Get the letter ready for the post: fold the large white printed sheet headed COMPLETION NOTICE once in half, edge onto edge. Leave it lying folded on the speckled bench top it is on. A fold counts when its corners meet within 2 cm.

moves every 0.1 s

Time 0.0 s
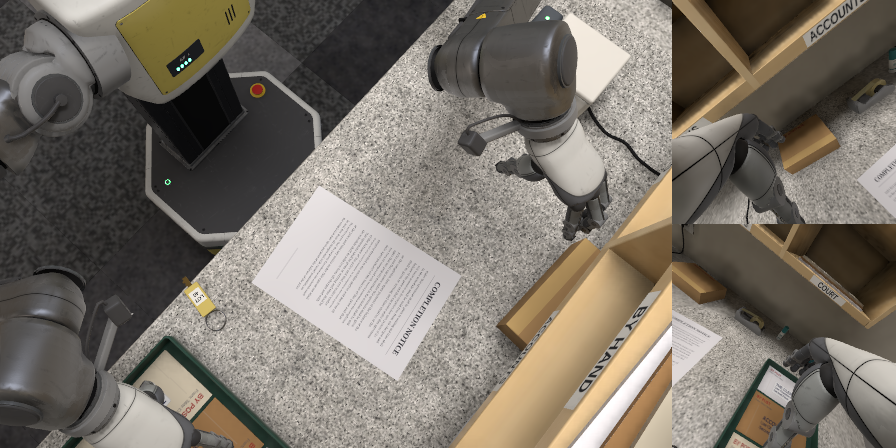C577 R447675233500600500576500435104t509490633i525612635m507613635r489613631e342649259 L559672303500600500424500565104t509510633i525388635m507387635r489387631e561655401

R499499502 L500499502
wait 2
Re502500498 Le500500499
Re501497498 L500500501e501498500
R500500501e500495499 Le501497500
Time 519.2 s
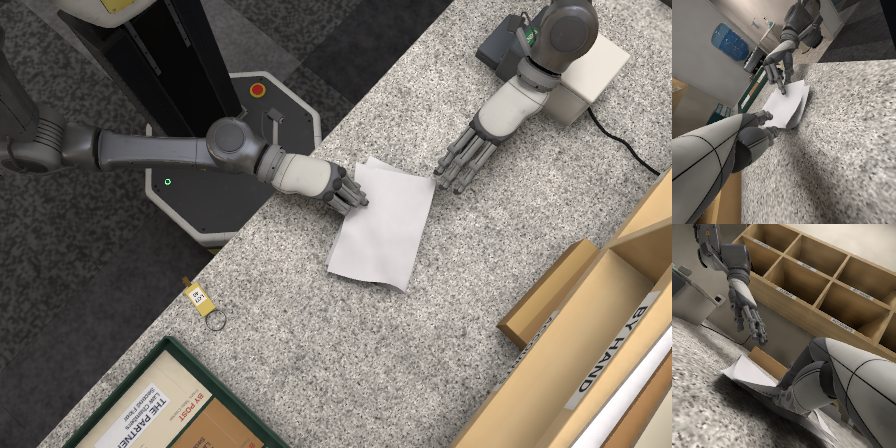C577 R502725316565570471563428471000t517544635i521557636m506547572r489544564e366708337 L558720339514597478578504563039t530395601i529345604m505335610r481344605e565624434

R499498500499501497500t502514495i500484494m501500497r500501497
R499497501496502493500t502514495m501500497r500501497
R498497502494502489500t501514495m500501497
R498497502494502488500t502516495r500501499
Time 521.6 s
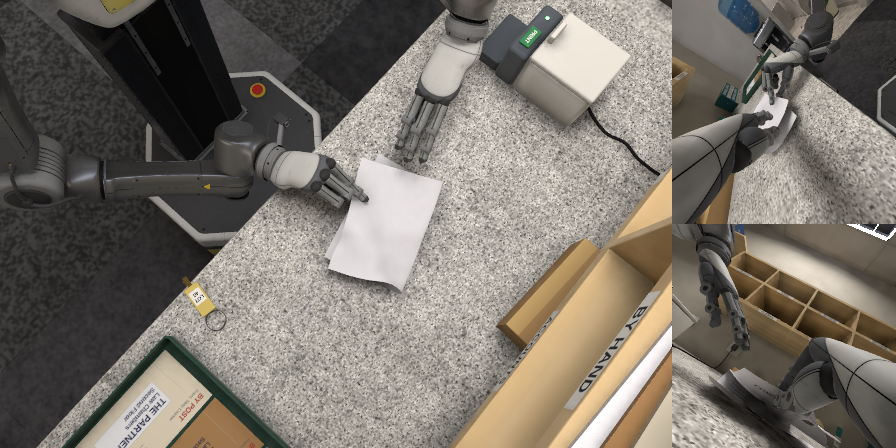C577 R502722317579545459540411479000t517541636i519554635m507548568r489547560e369707322 L536718357524596486555499584039t530395601i529345604m505335610r481344605e565609441

Rt502517494 L476499518502487499500e501489484
Rt502517495 L480499515502486498500e501498490
Rt502517495 L484499513502486497500e501505495
Rt502517495 L487499510502487497500e501511500
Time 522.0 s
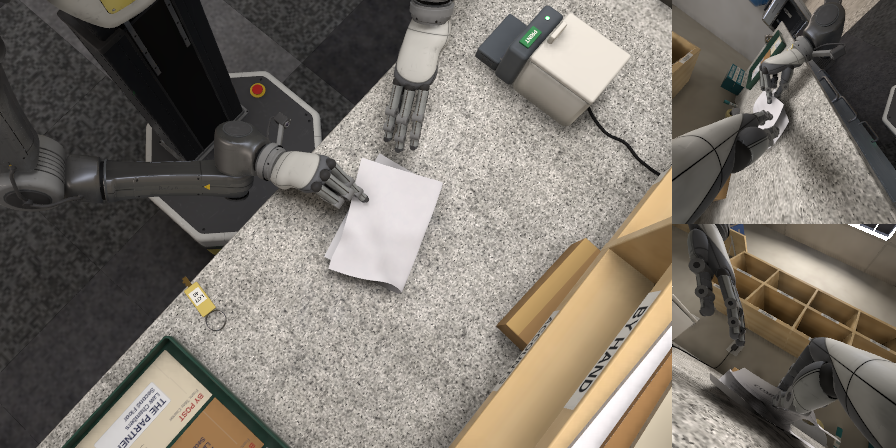C577 R502722317579545459540411479000t517542636i519555635m507548568r489547560e369707322 L528718364528596493537496593039t530395601i529345604m505335610r481344605e565608437

Rt502517494 L491500506501488498500e501514501
Rt502517494 L494503502501491498500e500516501
Rt502517494 L496510499500494499500e499521499
Rt502517494 L496520496e498531504
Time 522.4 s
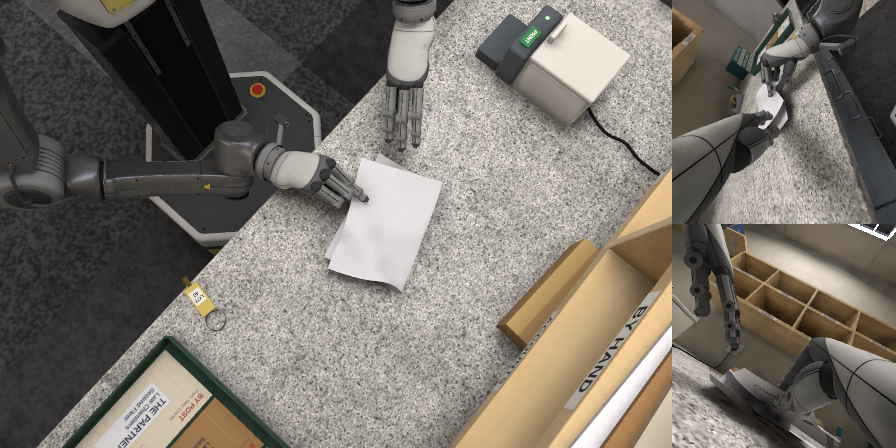C577 R502722317579545459540411479000t517542636i519554635m507548568r489547560e369706322 L525720366531595499523493597039t530395601i529345604m505335610r481344605e565614437

Rt502517494 L496523493e497533502
Rt502517494 L495519492e498525496
Rt502517495 L494512491e499515490
Rt502517495 L494509491e499512489
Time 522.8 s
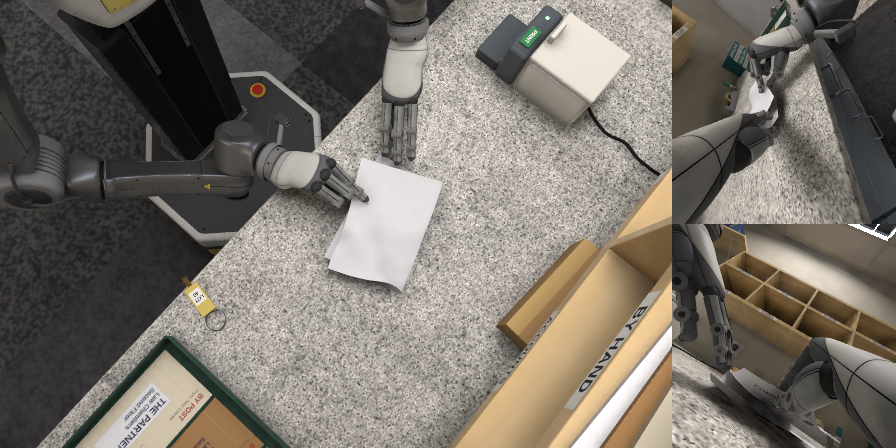C577 R502722317579545459540411479000t517541636i519554635m507548568r489547560e369707322 L524728363531595499523494597039t530395601i529345604m505335610r481344605e564625436

Rt502517495 L495508493e499510492
Rt502517494 L497510496
Rt502517494 L498512499
R499499501t502517494 L498515500m500499500
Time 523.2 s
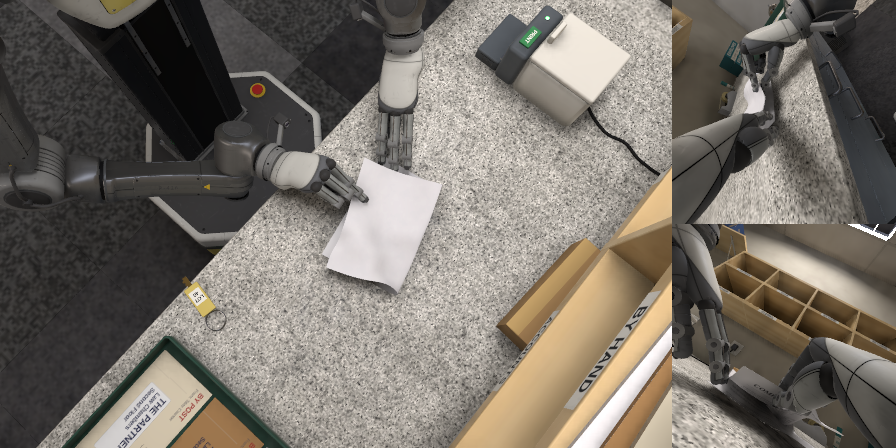C577 R502722316579545459540411478000t517542636i519555635m507548568r489547560e369707322 L523732360531595499523494597039t530395601i529345604m505335610r481344605e564630434

Rt502517494 L498514500
Rt502517494
Rt502517494
Rt502517495 Li501502502
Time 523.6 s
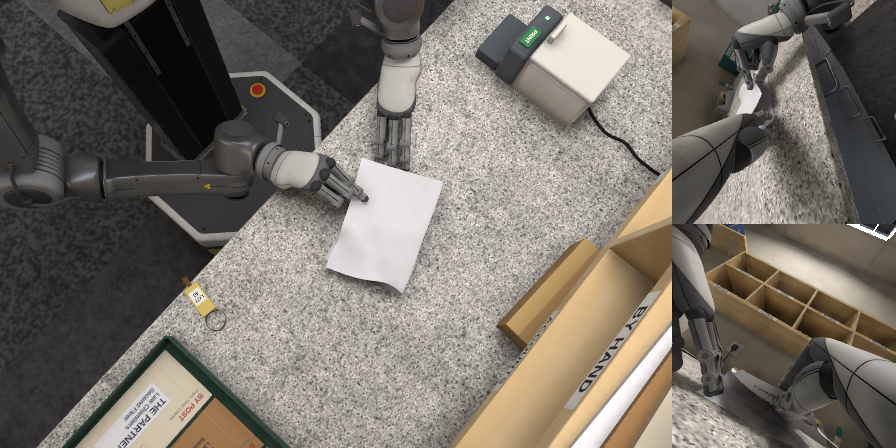C577 R502721317579545459540411479000t517541636i519554635m507548568r489547560e369707322 L523736360530595498523495597040t531395600i528344603m504333609r481344605e563633434

Rt502517495 Lm501502501
Rt502517495 Li501502503
Rt502517494 Lt500501501
Rt502517494 L500501501502500499500m501501501
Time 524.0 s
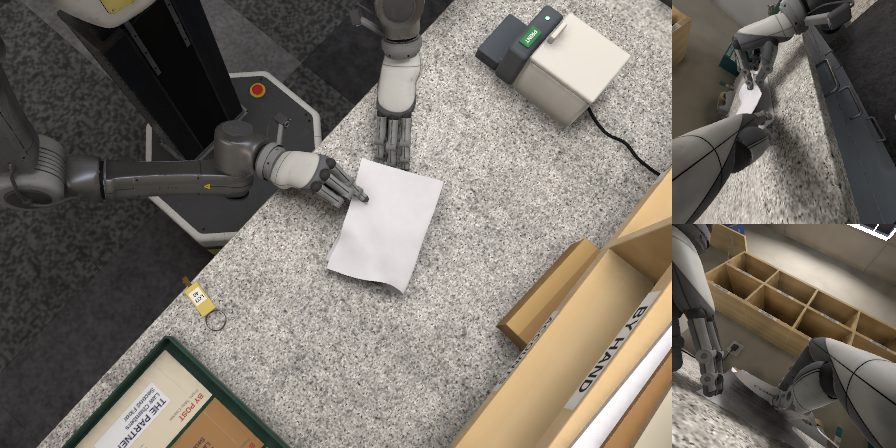C577 R502721317579545459540411479000t517542636i519555635m507548568r489547560e369707322 L523736360530595498523495597039t531395600i528344604m505335609r481344605e563633434

Rt502517494 Li502502502
Rt502517494 Li502501501m501501502
Rt502517494 Li502502502
R502498500500501501500t502517494 Lt500502502i502503504
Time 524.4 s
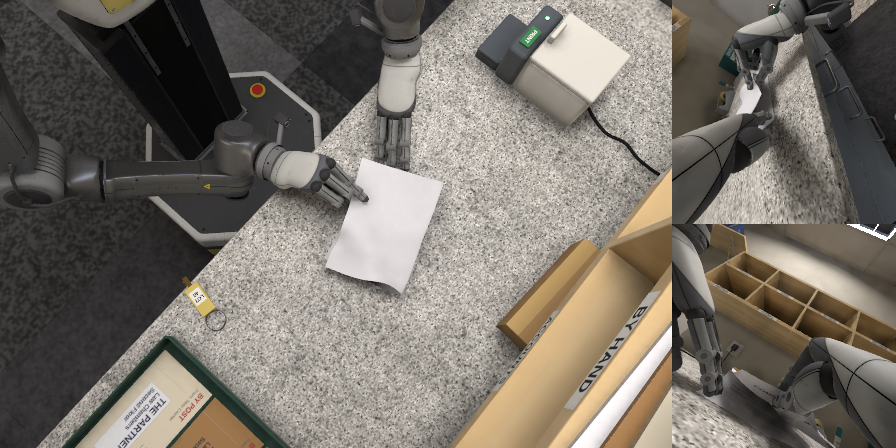C577 R502721317579545459540411479000t517541636i519554635m507548568r489547560e369707322 L523736360530595498523495597040t531395600i528344603m505334610r481344605e563633434

R506496500501503502500t502517495 Li502504504
R509495501501504502500t502517495 Li502503503
R510496501501505502500t502517495 Lt500501501i503504504
R511496500501505502500t502517494
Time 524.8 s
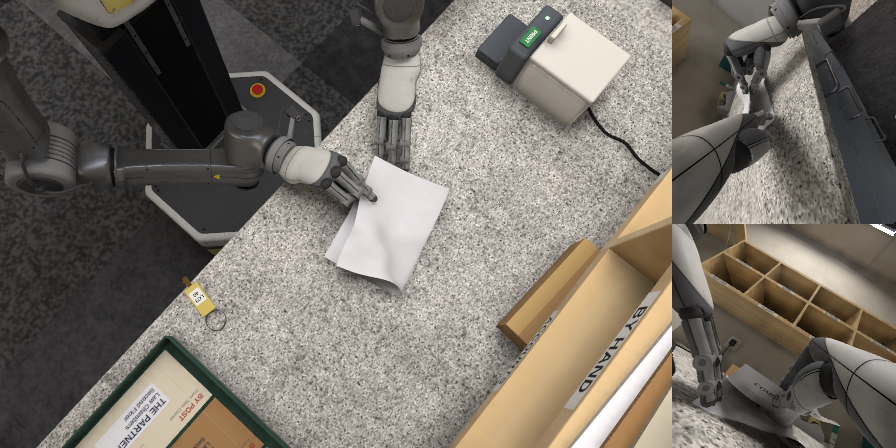C577 R506720317575548455541412475000t517542636i519555636m507548568r489547560e373708328 L523736360530595498523495597040t530396601i529344603m505334610r481344605e563633434

R511496500502505502500t502517494 Lt500500501m500501502
R511496500502505502500t502517494 Lt500501502
R510497500502505502500t502517494 Lt500500501
R511498500501504502500t502517494 Lt500501501m500499499
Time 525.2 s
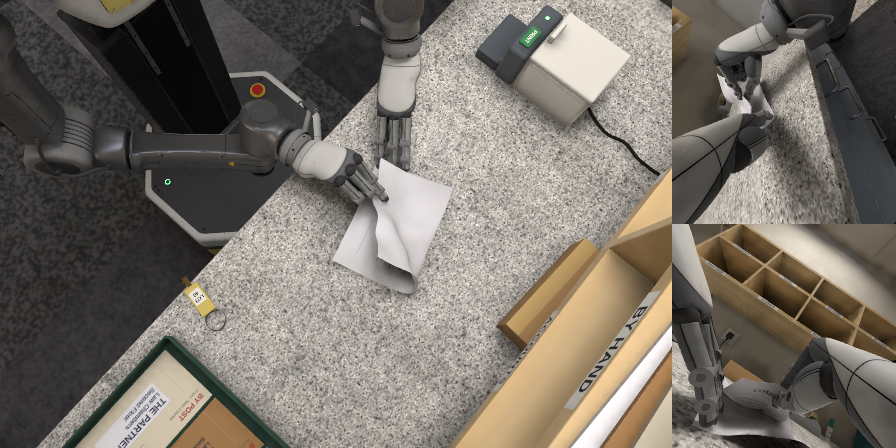C577 R511719317570552451542415470000t517542635i519555635m507548568r489547560e378710337 L523736360530595498523495597040t530395601i529344604m504334611r481344605e563633434

R511498500501504502500t502517494 Lt499502502i502504505m501501501
R511498499501504502500t502517495e516501518 Lt500501502m501499498
R511498499501504501500t502517495 Li502505505
R511499499501504501500t502517494 Lm501501500
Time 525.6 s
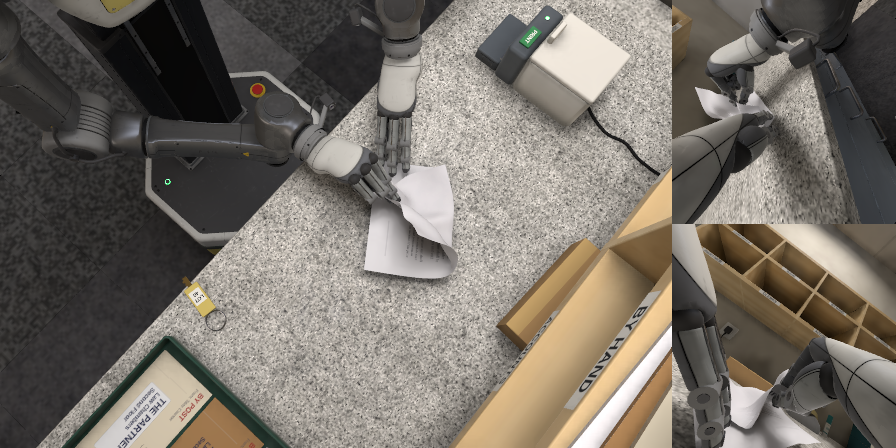C577 R516719316566554448542416466000t517542636i519555636m507548568r489547560e384710343 L523736360530595498523495597040t530396601i529345604m505334609r481344605e563633434

R511499499501505502500t502516494 Lt499502503m500501501
R507498500t502516494
Rt502517495 Lt500501501i502505505
R499499499t502517495
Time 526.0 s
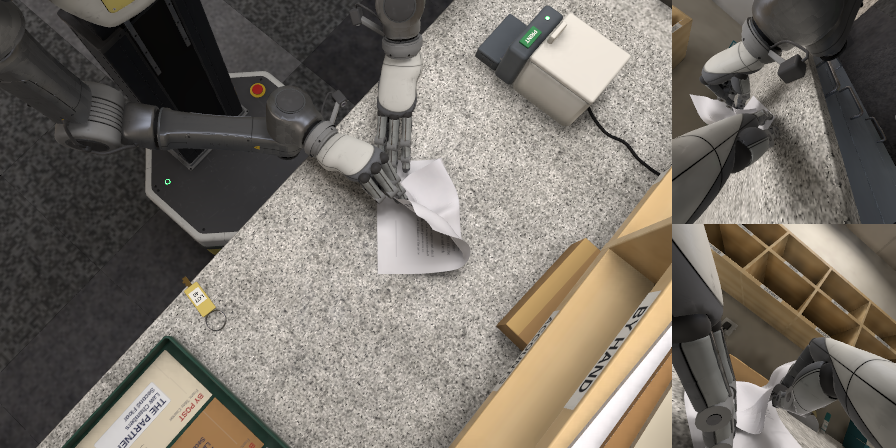C577 R519719316563556446543417464000t517542635i519555636m507548568r489547560e389710347 L523736360530595498523495597040t530396601i529345604m505334610r481344605e563633434

Rt502517495 Li501505506
R499500500t502516494 Li501504505
Rt502516494 Li501505506
Rt502516494 Li502504505
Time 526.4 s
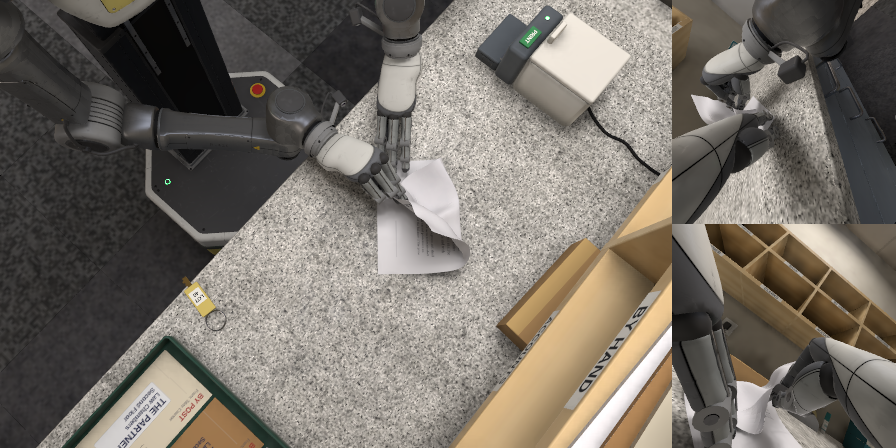C577 R519719316563556446543417464000t517542635i519555636m507548568r489547560e389710347 L523736360530595497523496597040t530396601i528345605m505335610r481344605e563633435

Rt502517495
Rt502517495
Rt502517495 Li502505505
Rt502516494 Lt500499500
Rt502516494
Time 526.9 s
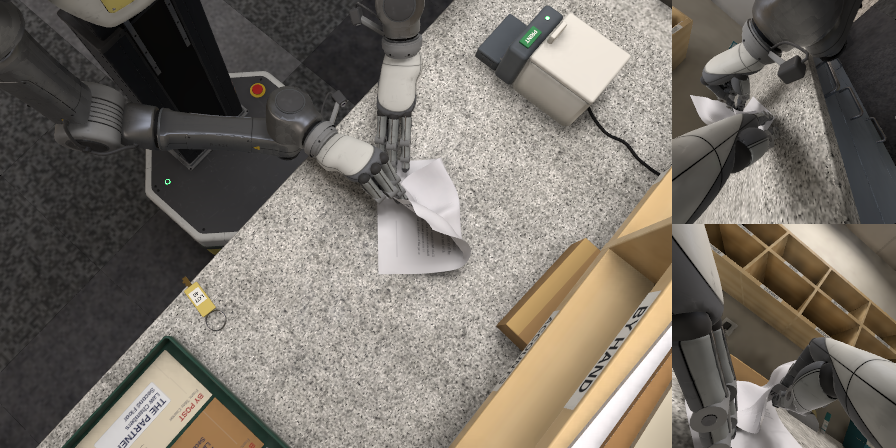C577 R519719316563556446543417464000t517542636i519555636m507548568r489547560e389710347 L523736360530595497523496597040t530396602i528345605m505335610r481344605e563633435

Rt502516494 Li503504504
Rt502517495
Rt502517495
Rt502517495
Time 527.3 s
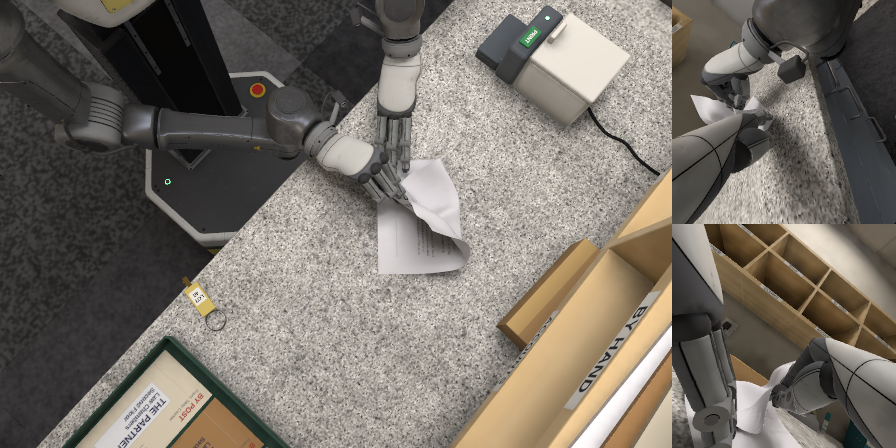C577 R519719316563556446543417464000t517542636i519555636m507548568r489547560e389710347 L523736360530595497523496597040t530396601i529345604m505334610r481344605e563633435

Rt502516494
Rt502516494
Rt502516494
Rt502517495
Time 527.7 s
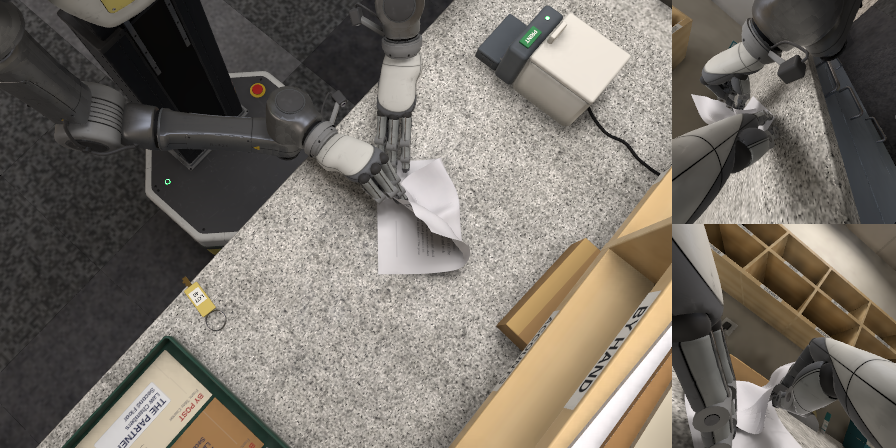C577 R519719316563556446543417464000t517542635i519555636m507548568r489547560e389710347 L523736360530595497523495597040t530396601i529345604m505334610r481344605e563633435

Rt502517495
Rt502517495
Rt502516494
Rt502516494
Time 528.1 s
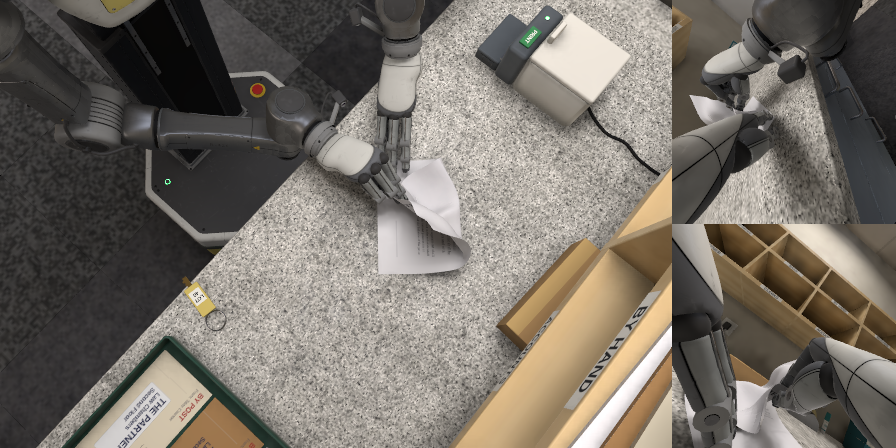C577 R519719316563556446543417464000t517542636i519555636m507548568r489547560e389710347 L523736360530595497523495597040t530396601i529345604m505334610r481344605e563633435

Rt502516494
Rt502517495
Rt502517495
Rt502517495 Li503504504
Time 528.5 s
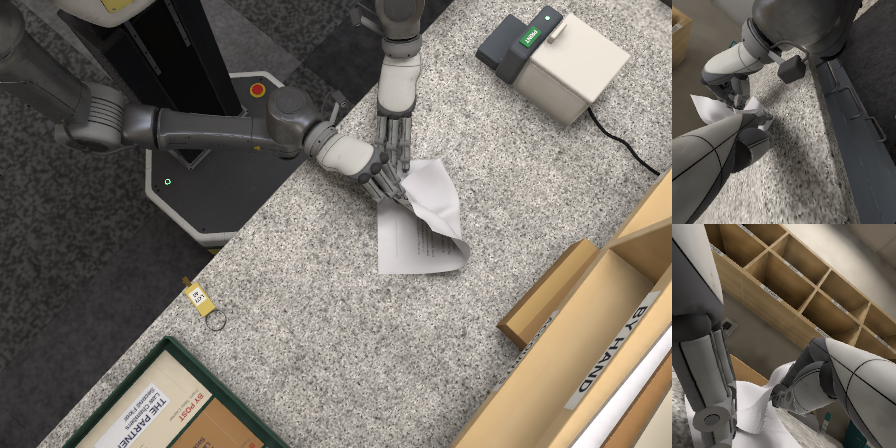C577 R519719316563556446543417464000t517542635i519555636m507548568r489547560e389710347 L523736360530595497523495597040t530396601i529345604m505334610r481344605e563633435

Rt502516494
Rt502516494
Rt502516494
Rt502517495 Li503504505
